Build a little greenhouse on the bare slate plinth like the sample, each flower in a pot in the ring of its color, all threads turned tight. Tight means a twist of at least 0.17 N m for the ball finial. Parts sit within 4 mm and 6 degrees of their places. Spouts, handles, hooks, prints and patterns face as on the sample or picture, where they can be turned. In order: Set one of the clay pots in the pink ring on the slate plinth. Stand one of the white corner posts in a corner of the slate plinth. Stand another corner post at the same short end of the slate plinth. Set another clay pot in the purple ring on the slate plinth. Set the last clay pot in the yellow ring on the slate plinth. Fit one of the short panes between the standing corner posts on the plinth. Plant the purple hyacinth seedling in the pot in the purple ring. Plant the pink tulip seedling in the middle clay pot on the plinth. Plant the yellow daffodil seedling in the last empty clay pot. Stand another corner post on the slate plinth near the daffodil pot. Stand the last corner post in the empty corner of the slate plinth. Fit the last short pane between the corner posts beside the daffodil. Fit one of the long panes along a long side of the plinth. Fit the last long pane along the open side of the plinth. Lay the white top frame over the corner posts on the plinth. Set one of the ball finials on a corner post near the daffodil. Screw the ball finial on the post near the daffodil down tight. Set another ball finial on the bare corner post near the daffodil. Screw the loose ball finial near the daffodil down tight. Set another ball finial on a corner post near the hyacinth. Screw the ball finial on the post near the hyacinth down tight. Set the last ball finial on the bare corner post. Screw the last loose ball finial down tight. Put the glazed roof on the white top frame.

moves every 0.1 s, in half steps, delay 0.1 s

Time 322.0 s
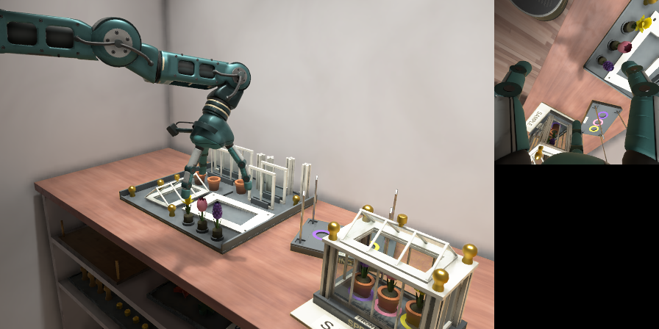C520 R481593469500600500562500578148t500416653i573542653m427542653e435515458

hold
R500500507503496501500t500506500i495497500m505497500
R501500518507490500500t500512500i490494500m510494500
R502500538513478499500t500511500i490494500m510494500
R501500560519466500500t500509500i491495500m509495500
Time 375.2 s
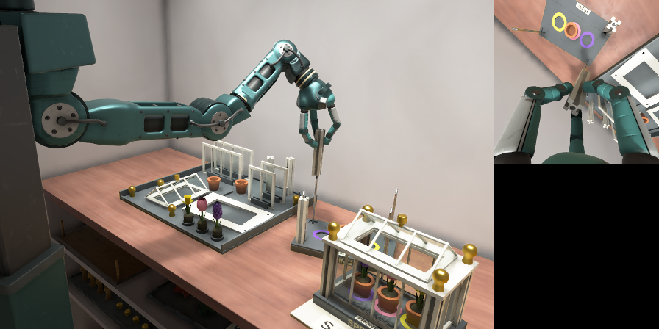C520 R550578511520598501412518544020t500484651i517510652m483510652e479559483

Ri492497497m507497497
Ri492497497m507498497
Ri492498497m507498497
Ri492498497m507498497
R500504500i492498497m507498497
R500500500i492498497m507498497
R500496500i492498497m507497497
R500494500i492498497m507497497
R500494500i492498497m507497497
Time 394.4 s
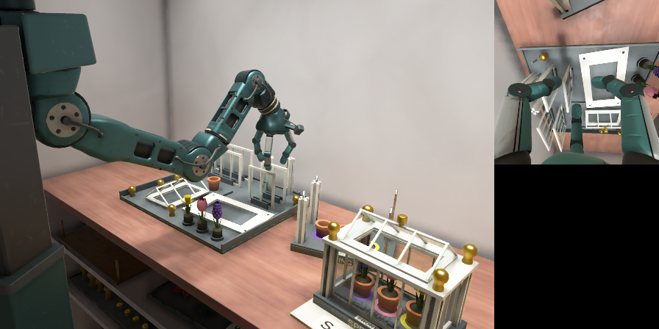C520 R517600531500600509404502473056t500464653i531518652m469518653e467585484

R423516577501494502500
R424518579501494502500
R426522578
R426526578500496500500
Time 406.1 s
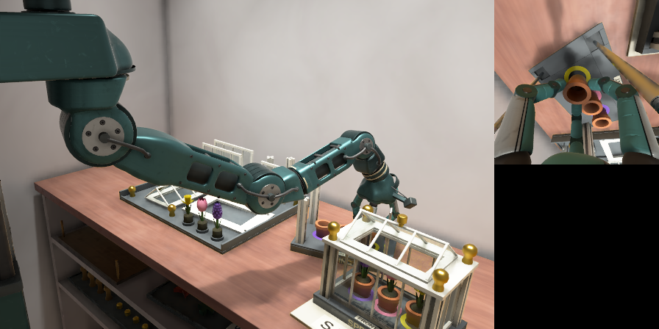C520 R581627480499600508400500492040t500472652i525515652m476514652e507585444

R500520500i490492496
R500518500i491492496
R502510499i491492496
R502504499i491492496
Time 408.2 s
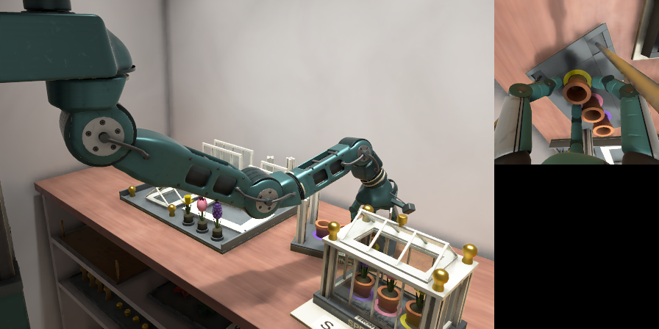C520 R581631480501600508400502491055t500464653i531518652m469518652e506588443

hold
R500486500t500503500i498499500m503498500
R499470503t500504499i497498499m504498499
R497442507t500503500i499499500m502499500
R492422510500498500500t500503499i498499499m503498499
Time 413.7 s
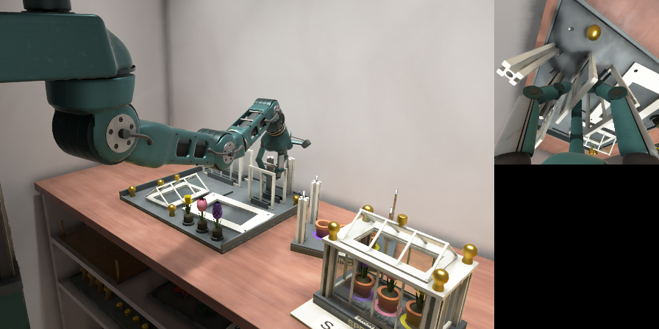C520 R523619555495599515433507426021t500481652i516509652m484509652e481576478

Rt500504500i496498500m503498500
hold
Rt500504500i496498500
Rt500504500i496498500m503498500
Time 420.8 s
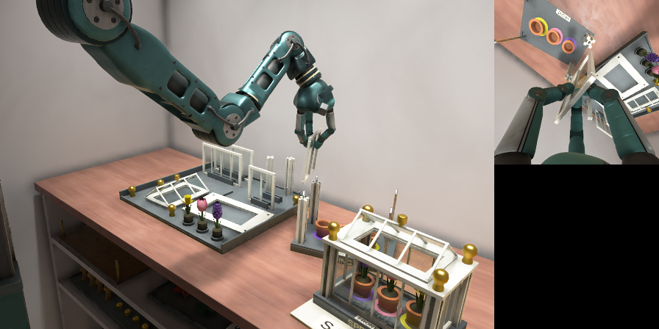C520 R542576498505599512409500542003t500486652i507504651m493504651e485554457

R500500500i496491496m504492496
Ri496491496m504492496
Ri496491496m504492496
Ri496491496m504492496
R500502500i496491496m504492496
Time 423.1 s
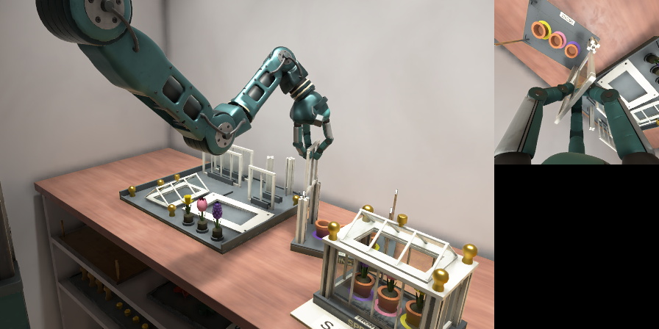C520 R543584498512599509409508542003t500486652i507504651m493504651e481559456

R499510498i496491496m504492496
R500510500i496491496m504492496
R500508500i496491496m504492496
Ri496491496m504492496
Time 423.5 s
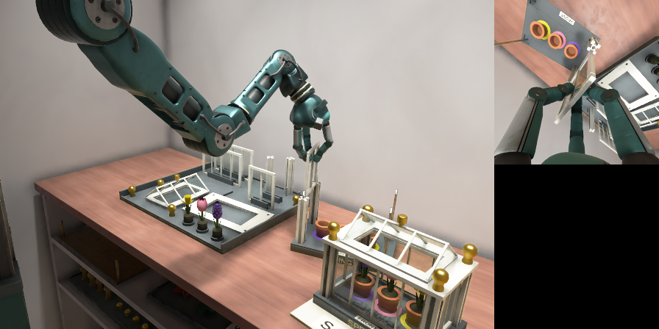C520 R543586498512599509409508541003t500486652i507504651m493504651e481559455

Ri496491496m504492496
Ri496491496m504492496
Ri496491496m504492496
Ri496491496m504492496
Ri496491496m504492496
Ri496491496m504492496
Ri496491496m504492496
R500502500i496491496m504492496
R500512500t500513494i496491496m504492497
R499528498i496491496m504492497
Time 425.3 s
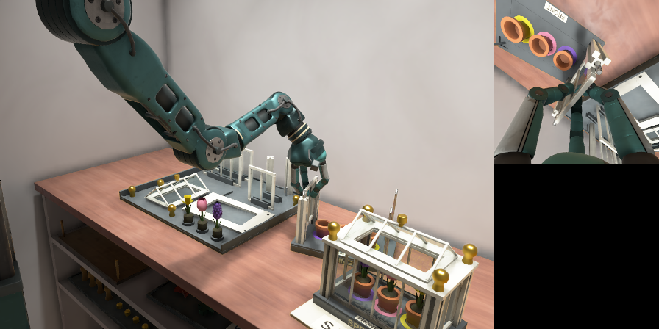C520 R543612498513599509409508542003t500487652i507504651m493504651e477565451

R500520500i496491496m504492496
R500512500i496491496m504492496
Ri496491496m504492496
Ri496491496m504492496
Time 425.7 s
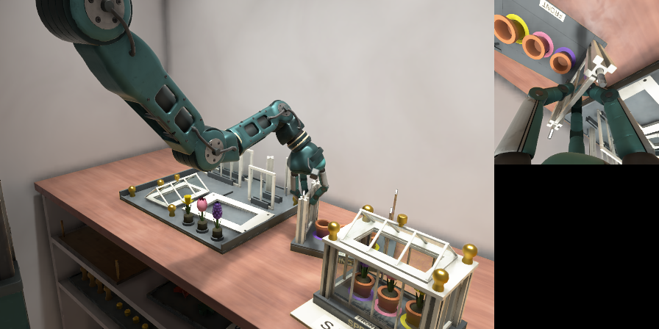C520 R543616498513599509409508542003t500487652i507504651m493504651e476565450

Ri496491496m504492496
Ri496491496m504492496
Ri496491496m504492496
Ri496491496m504492496
Ri496491496m504492496
Ri496491496m504492496
Rt500508496i498495498m503495498
Rt500501500i500499500m500499500
Rt500499500i501500500m499500500
Rt500499500i501501500m499501500
R500502500t500499500i502501500m498501500
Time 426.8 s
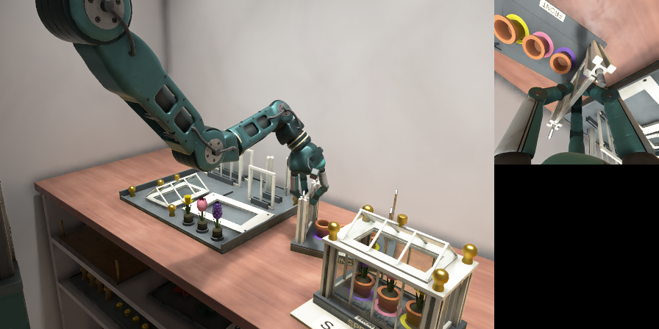C520 R543616498513599509409508542005t500485653i508504652m492504652e476566450

Rt500498499i503502500m497502500
Rt500495499i508505500m492504500
Rt500495499
Rt500498500i506503501m494503501
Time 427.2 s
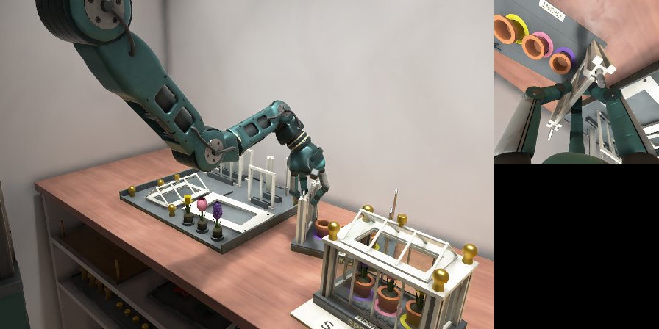C520 R543616498513599509409508542012t500482652i511506652m489506651e476566450

Rt500501500
hold
hold
R498488501t500498500i502501500m498501500
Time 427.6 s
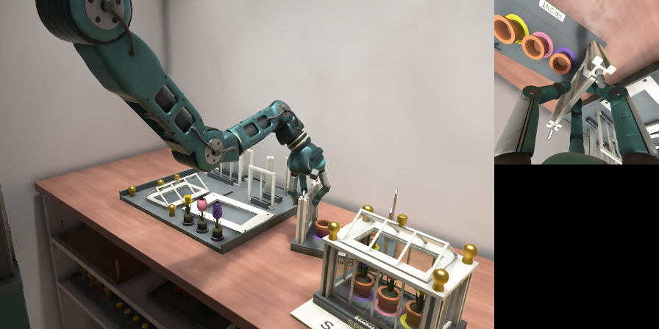C520 R543616498513599509409508542022t500481652i517510652m484509652e476566450

R497472499t500492500i507504500m493504500
R492450498500498500500t500490500i508505500m491505500
R485434498501498502500i507504500
R466436497502494503500
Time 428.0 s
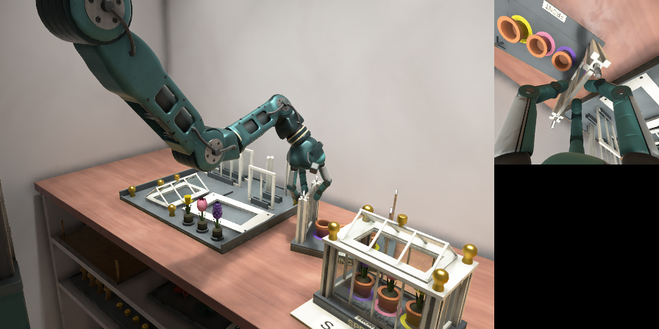C520 R542610498513599509409508541034t500474652i522512652m479512652e476566450

R445452494506492506500
R421480490507488508500
R404500488508486509500
R394514487509486511500
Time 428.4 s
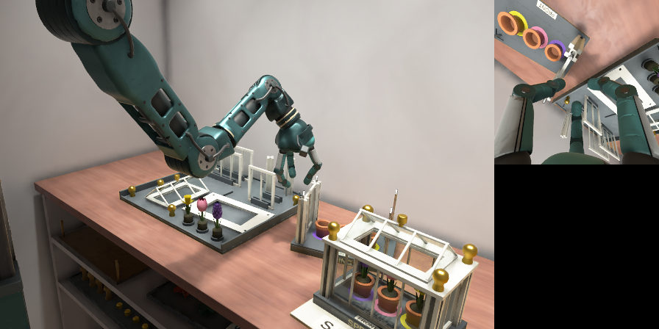C520 R531600497509599514407504536042t500471652i525515652m475515652e471570448

R394518487510486513500
R394520487510484513500
R395520489509484511500
R399518489509486511500
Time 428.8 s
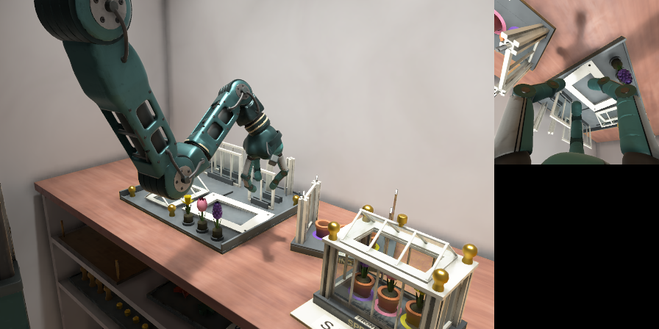C520 R508604494500598521404494526042t500471652i525515652m474515652e460578438

R409516490508488509500
R427514491507490508500
R442512493507490508500
R460508496
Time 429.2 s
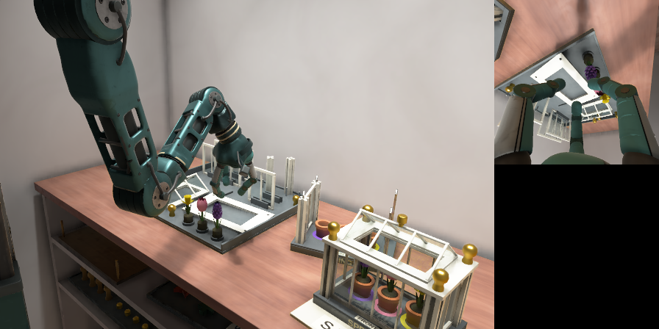C520 R489607492492596526402488516042t500471652i525515652m474515652e450582429

R476504498502496503500
R488502500
hold
R500500500
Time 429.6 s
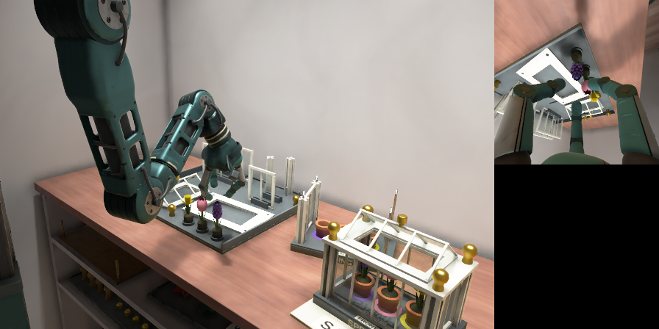C520 R483608492489595528402485513042t500471652i525515652m474515652e448583426

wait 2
R500510500
R501522502
R500538500
R502552499501500502500
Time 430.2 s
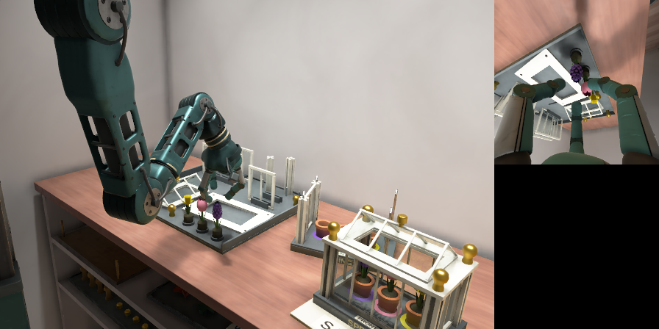C520 R483610492489595528402484513042t500471652i525515652m474515652e448584425

R502560499
R500562500500500500500
R500554500
R499546498
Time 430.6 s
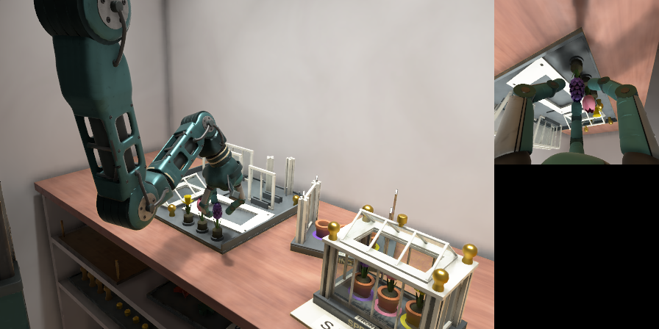C520 R483622492488595528402484513042t500471652i525515652m474515652e446584421

R500532500
R500520500
R500508500
hold
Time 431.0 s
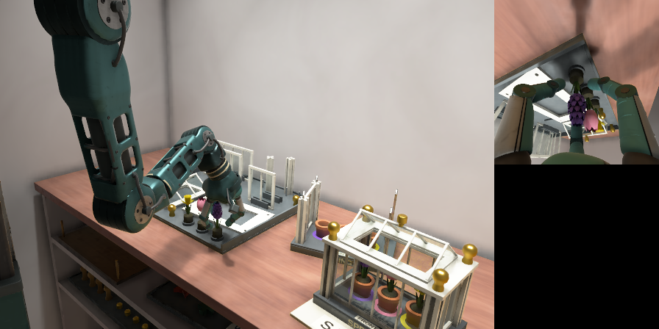C520 R483629492488595528402484513042t500471652i525515652m474515652e445585419

hold
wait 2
Rt500504500i496498500m504498500
hold
Rt500504500i496498500m504498500
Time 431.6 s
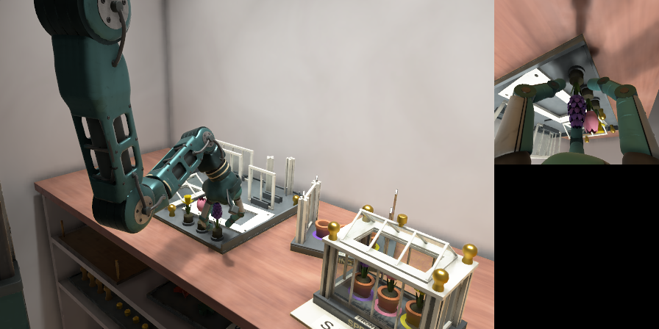C520 R483630492488595528402484513039t500472652i524514652m476514652e445585419

Rt500504500i496497500m504498500
Rt500504500i496498500m504498500
Rt500504500i496497500m504498500
Rt500504500i496497500m504498500
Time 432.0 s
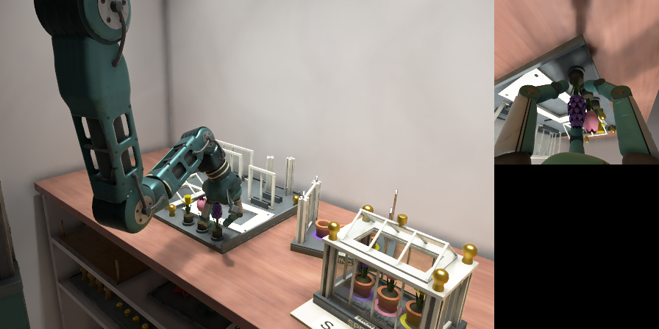C520 R483630492488595528402484513028t500478652i519511653m480511652e445585419

Rt500504500i496497500m504498500
Rt500504500i495497500m504498500
Rt500504500i495497500m504498500
Rt500504500i495497500m504498500
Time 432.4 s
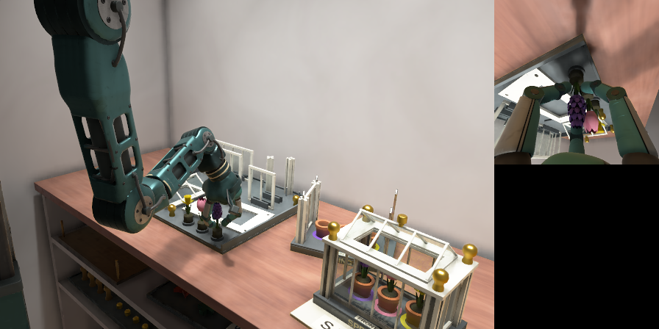C520 R483629492488595528402484513018t500482652i514508653m485509652e445585419

Rt500504500i495497500m504498500
Rt500501500i498499499m502499499
Rt500502498i495497496m505497497
R500494500
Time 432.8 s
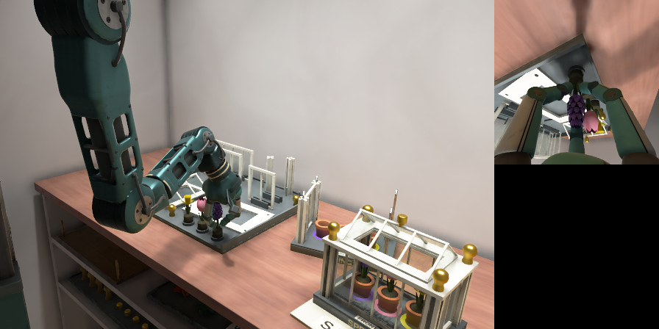C520 R483629492488595528402484513014t500484653i512507653m486508653e445585419

R503484501
R514466501i496498498m503498498
R531448500500502500500
R552438501500504500500
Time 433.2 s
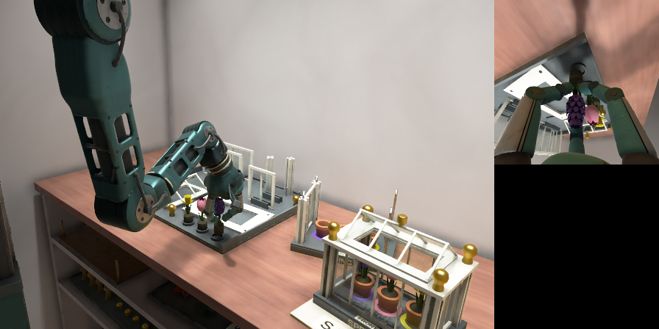C520 R485625492488595528402484513013t500484652i512507652m487508652e446585420

R574438502500506500500
R588440503500506500500
R593442502500506500500
R594444501500506500500
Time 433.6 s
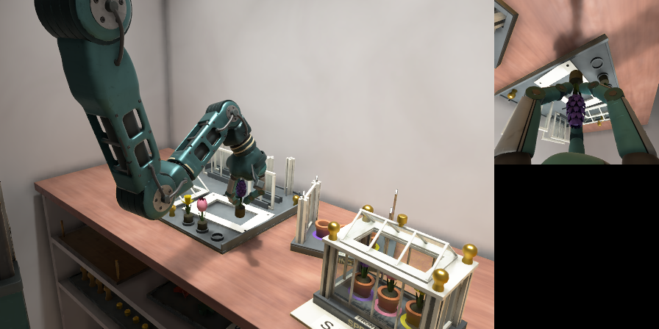C520 R500612492489595529403484517013t500484652i512507652m487508652e453582428

R594444501500506500500
R594444501499508498500
R594444501499508498500
R594446501500508500500
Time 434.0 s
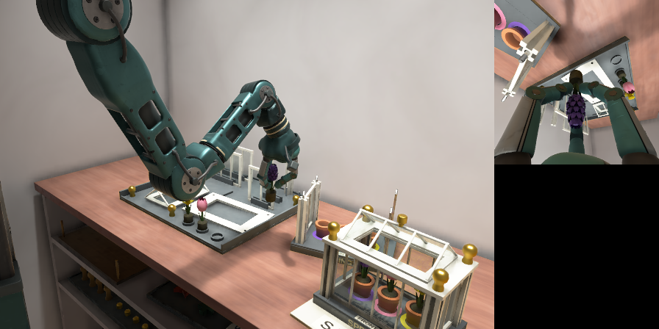C520 R520600492491595529404484521013t500484652i512507652m487508652e467576437

R594450501500506500500
R594460501499506498500
R590478502499506498500
R577508500502506499500
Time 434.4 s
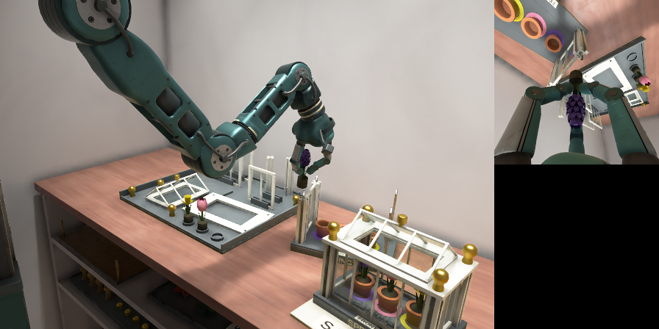C520 R540591492492595529405484526013t500484652i512507652m487508652e482566443

R558542500502506499500
R542568500
R526584501
R514582501501502497500
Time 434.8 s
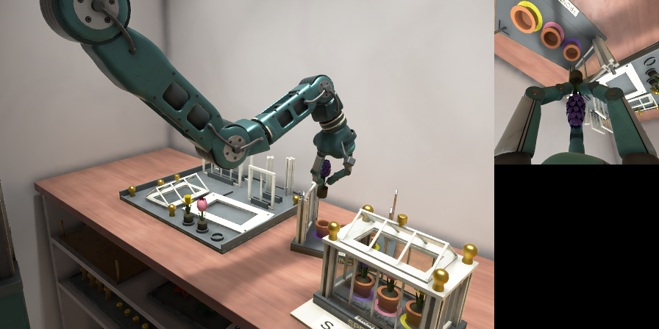C520 R552600492492595530406483529013t500484652i512507652m487508652e488561444

R507570500
R504552500
R504534500
R503518501
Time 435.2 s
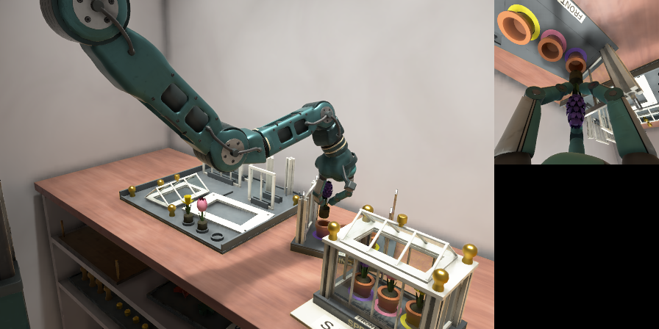C520 R554614492493595530406484529013t500484652i512507652m487508652e488563442

hold
R500502500t500503499i497497499m502497499
Ri497497499m502497499
Ri497497498m502497499
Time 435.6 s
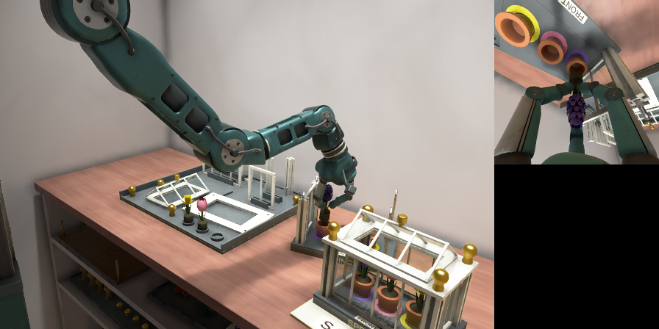C520 R554615493493595530406484529013t500484652i512507652m487508652e488563442

Ri496496498m503497499
Ri497496498m503497499
Ri497497498
Ri497497498m503497498
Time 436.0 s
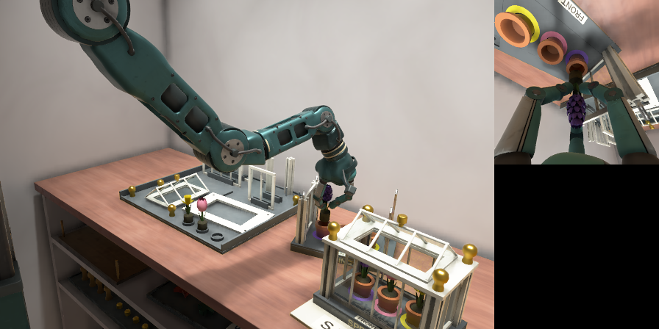C520 R554615493494595530406484529013t500485652i512507652m487508652e488563442

R500500500497500499500i497497498m503497498
R500500500493500500500i497496498m503497498
R498502501488500500500i497496498m502497499
R497506502483500499500i497496498m502497499
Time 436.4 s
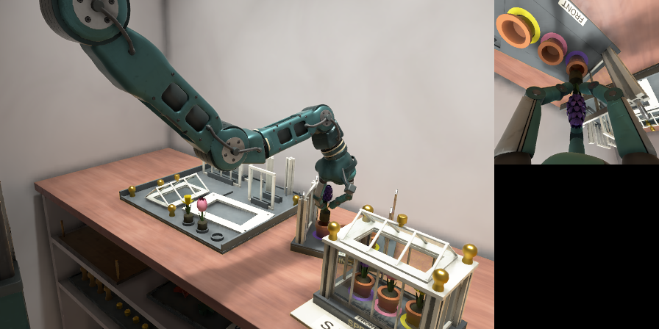C520 R554615492494596527406485530013t500485652i512507652m487508652e488562443

R497510502483500499500i497496498m502497499
R499514503488500500500i497496498m503497498
R500524500493500500500i497496498m503497498
R500532500i497496498m503497498
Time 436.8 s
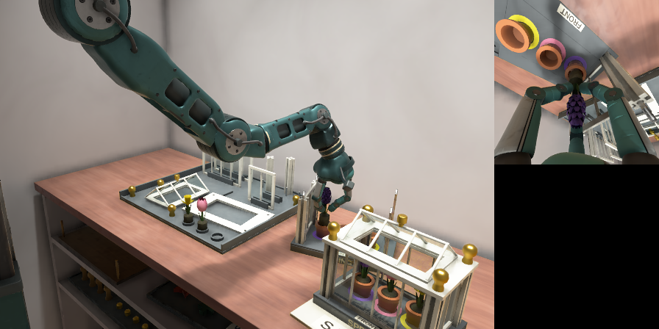C520 R554618493494598517406489531013t500485652i512507652m487508652e489559447

R498532501i497496498m502497499
R500526500i497496498m502497499
R500516500i497496498m502497499
Ri497496498m502497498
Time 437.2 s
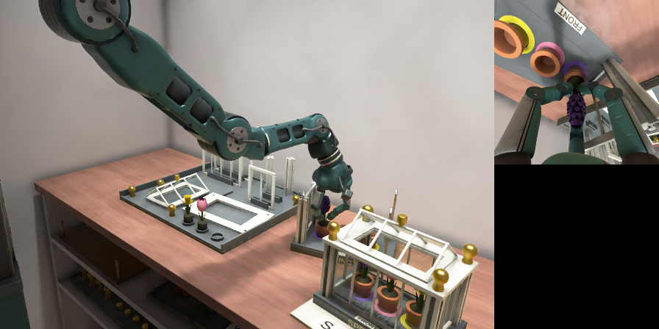C520 R554624493494598516406489531013t500485652i512507652m487508652e489558448

Ri497496498m502497498
Ri497496498m502497498
Ri497496498m502497499
Ri497496498m502497499
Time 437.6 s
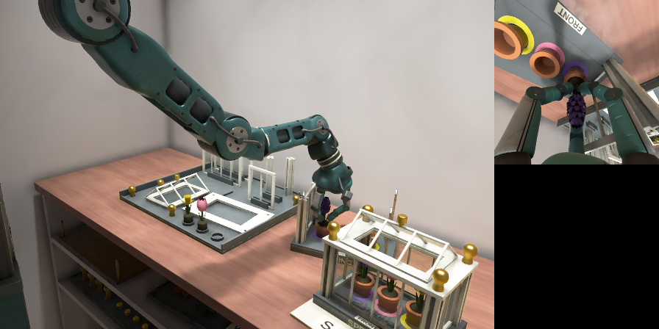C520 R554624492494598516406489531013t500485652i512507652m487508652e489558448

Ri497497498m502497499
Ri497497499m502497499
Ri497497499m502497499
Rt500501499i499498499m501499499
Rt500499500i500500499m500500499
Ri501501500m499500500
Rt500498500i502501500m498501500
Rt500498500i502501500m498501500
Rt500497500i503502500m497502500
Rt500491500i509505500m493504500
Rt500489501i511506501m491505501
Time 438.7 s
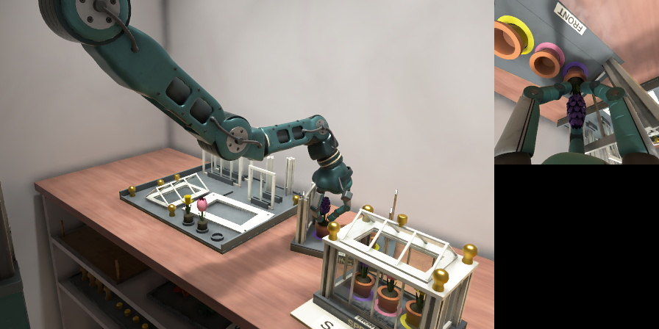C520 R554625492494598516406489531018t500482652i514508652m484509652e489558448

hold
Ri505503500
Rm498501500
hold
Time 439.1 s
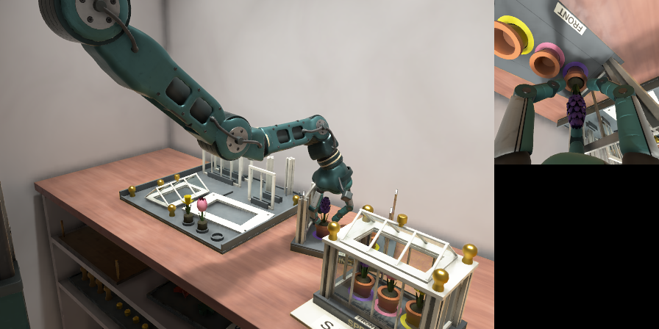C520 R554624492494598516406489531039t500471653i524514653m476514652e489558448

hold
hold
R500488500
R500470500
R497446499503502501500m499500500
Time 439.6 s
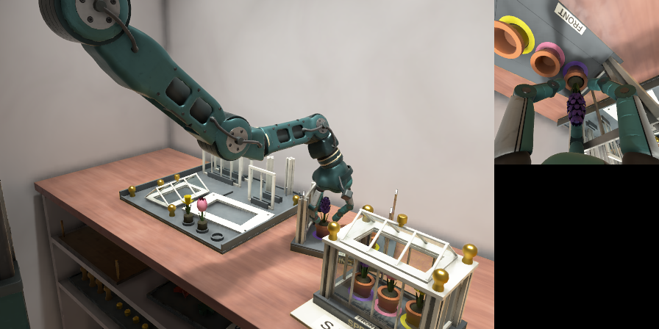C520 R554623492494599516406489531041t500471653i525514652m475514652e489558448

R497426499504504500500
R493412500509510499500
R486412499516518500500
R474430499529530501500
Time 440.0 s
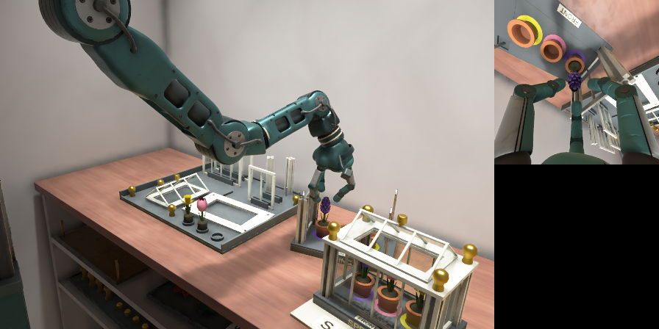C520 R553607493496598522407488536041t500471653i525514652m475515652e488560447

R465448500542540503500
R458466500549548503500
R457476498551552504500
R456484501551552507500
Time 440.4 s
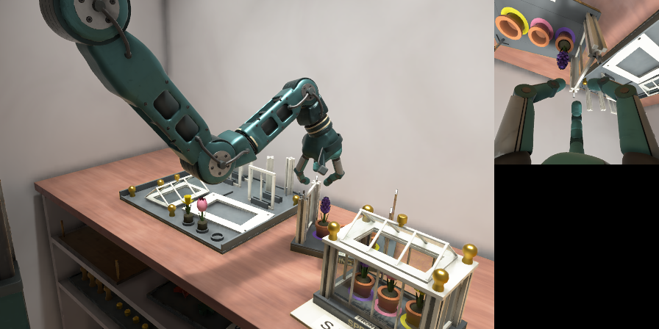C520 R545597493506587550422474556041t500471653i525514652m475515652e481568440

R454488502552552508500
R454492505551552511500
R455496504551552514500
R455500504552552515500
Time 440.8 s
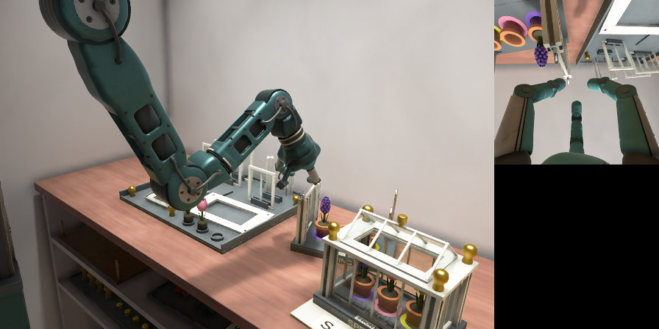C520 R536594495526565572448446567041t500471653i525514652m475515652e468578430

R454504505550554516500
R454506505549554519500
R455510506548552522500
R455514506547552523500
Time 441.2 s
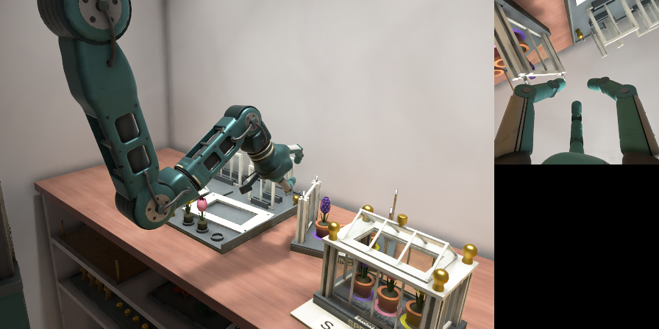C520 R527594496548542577481419556041t500471653i525514652m475515652e454583422

R455514506548552525500
R455514506546552526500
R455514506545552529500
R455514506545552531500
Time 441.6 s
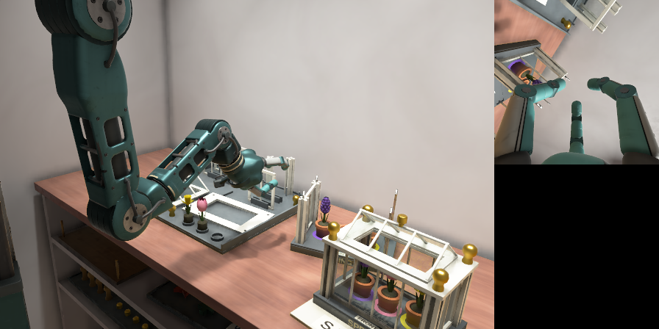C520 R518596497570528566513405527041t500471653i525514652m475515652e444585414

R455516506544550534500
R456514508542550535500
R458514507540550539500
R458512507538548540500
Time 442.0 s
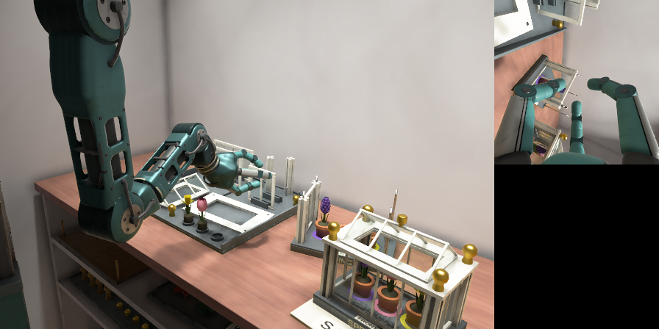C520 R509599498584529546539409487041t500471653i525514652m475515652e441585412

R456512505538548543500
R456512508538548543500
R458510507537548545500
R458512507534548547500
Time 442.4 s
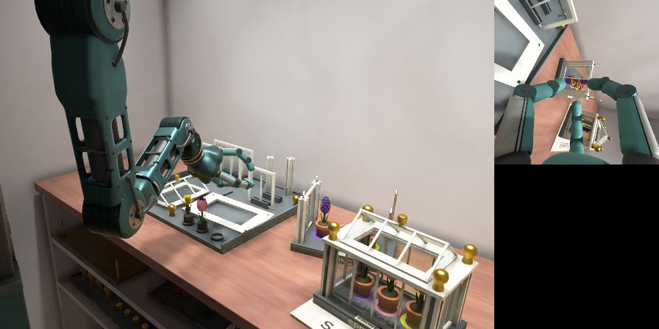C520 R500602499585545526552432448041t500471653i525514652m475515652e442585415

R459510506532546549500
R458512507530544550500
R459512506529544552500
R459510506527544556500
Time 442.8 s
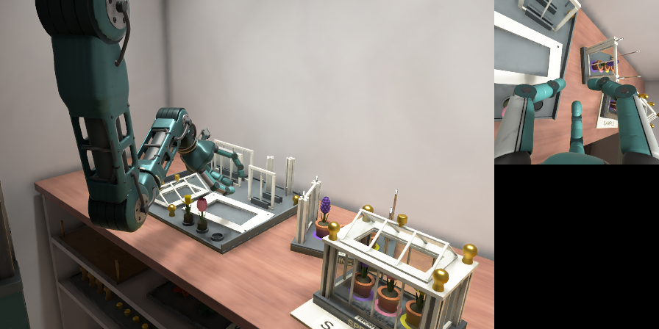C520 R491605500571569513548465419041t500471653i525514652m475515652e443585419

R460510503524544555500
R460510503523542556500
R461512505521540557500
R463512504518538557500
